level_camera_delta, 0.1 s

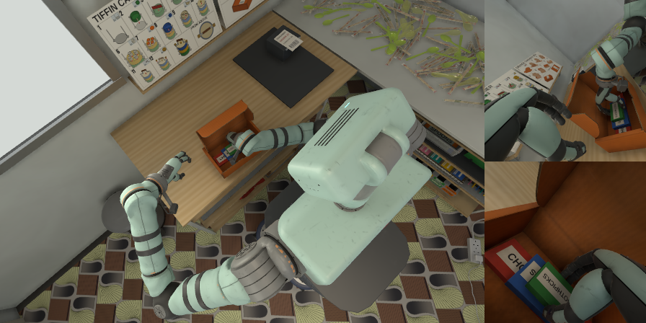R -118 962 431, 0 100 0, -60 0 80, 41, tips 13 12 104, 18 65 105, 4 65 105. L -254 754 267, 13 94 32, -36 35 -86, 36, tips 12 -15 104, 18 -63 105, 3 -64 105. Base. Camera 1764, -8 93 35, 100 9 0

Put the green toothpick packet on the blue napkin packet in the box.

R500501500500500500501t500499500i500501500m500502500 L500500500500500500501t500500500i500500500m500501500 B500500500
